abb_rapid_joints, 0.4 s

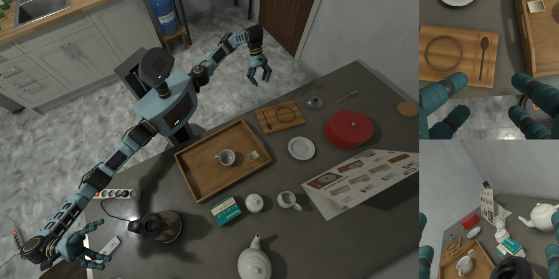R joints 144 92 -98 48 148 -98 62, 381 -593 1135, 71 70 0, 60 -62 -51, 112, tips 19 -66 131, 19 66 131, -19 66 131, -19 -66 131. L joints 93 94 -49 116 113 -99 90, 381 358 1010, 43 -25 -87, -50 -87 0, 40, tips 19 28 131, 19 -28 131, -19 -28 131, -19 28 131. Torso joints 495. Base. Camera 687 -270 1781, -36 25 -90, 76 63 -13
T_ROB_R: MoveAbsJ [144.3,91.7,-97.9,47.5,148.0,-97.8,61.7], vmax, fine, tool0;
T_ROB_R: g_MoveTo 111.7;
T_ROB_R: Set_thumb [18.8,-66.3,131.0];
T_ROB_R: Set_index [18.6,66.4,131.3];
T_ROB_R: Set_middle [-18.6,66.3,131.3];
T_ROB_R: Set_ring [-18.6,-65.5,131.0];
T_ROB_L: MoveAbsJ [93.1,93.9,-49.1,116.1,112.7,-98.6,90.2], vmax, fine, tool0;
T_ROB_L: g_MoveTo 39.7;
T_ROB_L: Set_thumb [18.6,28.3,131.1];
T_ROB_L: Set_index [18.6,-27.6,131.3];
T_ROB_L: Set_middle [-18.6,-27.6,131.3];
T_ROB_L: Set_ring [-18.6,27.6,131.3];
Set_torso [494.6];
Set_base [0.0,0.0,0.0];

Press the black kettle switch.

T_ROB_R: Set_index [18.6,66.0,131.0];
T_ROB_R: Set_middle [-18.6,65.7,131.6];
T_ROB_R: Set_ring [-18.6,-65.8,130.9];
T_ROB_L: g_MoveTo 39.6;
T_ROB_L: Set_thumb [18.6,28.0,130.4];
T_ROB_L: Set_index [18.6,-27.9,131.4];
T_ROB_L: Set_middle [-18.6,-27.9,131.4];
T_ROB_L: Set_ring [-18.6,27.9,131.4];
Set_base [-0.1,-14.7,-0.5];
